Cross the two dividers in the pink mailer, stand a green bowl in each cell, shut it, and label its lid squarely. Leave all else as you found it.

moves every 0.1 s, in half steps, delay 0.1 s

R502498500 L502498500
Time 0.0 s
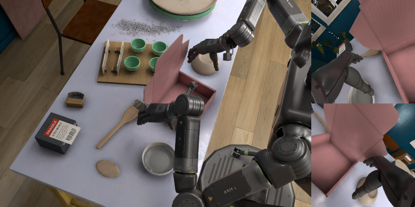C557 R555740456500600500407500537096t515488623i521606624m504606625r487607622l472604602e618689516 L508747390500600500593500463096t515512623i521394624m504394625r487393622l472396602e532733309

hold
Ri501500500r500489501l500498501
Ri502500500m501500500r500458494l502476507
Rm502500500r502436467l506446496
Rm502500500r503447447l507438468
Ri501500500r502475452l504460454
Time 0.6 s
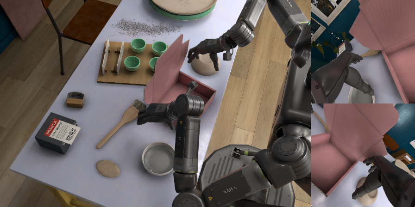C557 R555740456500600500407500537096t515488623i523605624m505606625r488552605l475565607e618689516 L508747390500600500593500463096t515512623i521394624m504394625r487393622l472396602e532733309

hold
Rl501500485
Rr500500498l501500497
Rr500500499l501500498
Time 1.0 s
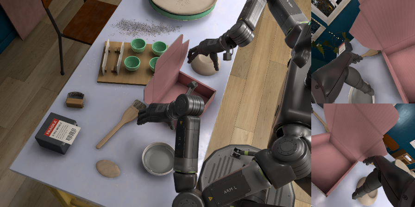C557 R555740456500600500407500537096t515488623i524605624m506606625r490540567l478539564e618689516 L508747390500600500593500463096t515512623i521394624m504394625r487393622l472396602e532733309

Li501500500r500511501l500502501
Rl500500498 Li502500500m501500500r500542494l502524507
Rl500500498 Lm502500500r502564467l506554496
Li502500500r503553448l507562468
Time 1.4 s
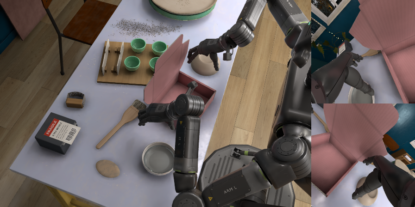C557 R555740456500600500407500537096t515488623i524605624m506606625r490540567l478539561e618689516 L508747390500600500593500463096t515512623i522395624m504394625r487420621l473409608e532733309

Lr502526452l504540454
Ll502514464
Lr500500492
Ri500498501 Li500502501r500499497l501499493
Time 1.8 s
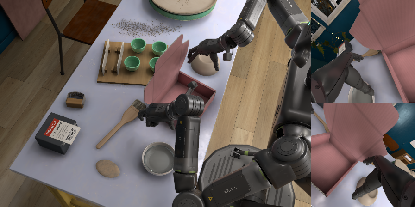C557 R555740456500600500407500537096t515488623i524605624m506606625r490540566l478539560e618689516 L508747390500600500593500463096t515512623i524395624m506394625r490461568l478462565e532733309

R504494504t500506501i500491501m500494500 L502496498500502500500t500494501i500509501m500506500
R511488511500504496500t500511501i500486501m500488500 L504492496500508500500t500489501i500514501m500512500
R517478528499506494500t500511501i500488500m500488500 L507486491500516500500t500489501i500512500m500512500
R520470548499510494500t500512500i500490499m500488500 L510480485500524500500t500488500i500510499m500512500
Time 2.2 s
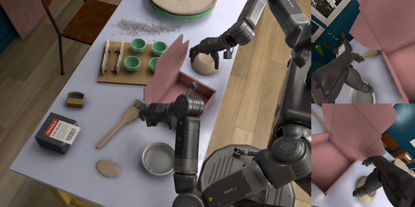C557 R557738459502600500408502539082t515497624i524592626m506596625r490540566l478539560e622688517 L508746389500600500590500457082t515503624i524408626m506404625r490460566l479461559e532732307

R516466567500510496500t500513500i500489500m500488500 L512476482500530502500t500487500i500511500m500512500
R503464580500510498500t500513500i500488500m500488500 L514474482500534500500t500487500i500512500m500512500
R492466586500510502500t500513500i500487500m500488500 L514476482500536500500t500487500i500513500m500512500
R482468589502510504500t500512500i500488500m500488500 L512474481502536500500t500488500i500512500m500512500
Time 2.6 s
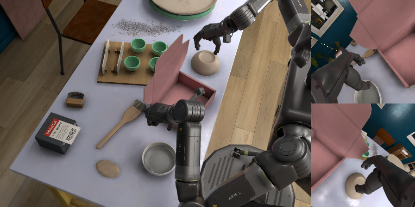C557 R558732475504600499411504546054t515512624i524579625m506582625r490540566l478539560e635688519 L511741385500600500578500437053t515488624i524421625m506418625r490460566l479461559e534729300

R480470585503510506500t500510500i500488500m500488500 L512474481502536500500t500490500i500512500m500512500
R483472576503508506500t500509500i500489500m500488500e530500501 L512474481500536500500t500491500i500511500m500512500
R489476562502506504500t500509500i500495500m500489500e522496499 L514474480500536500500t500491500i500505500m500511500
R493482543502504502500t500509500i500496500m500495500 L514472480500536500500t500491500i500504500m500505500
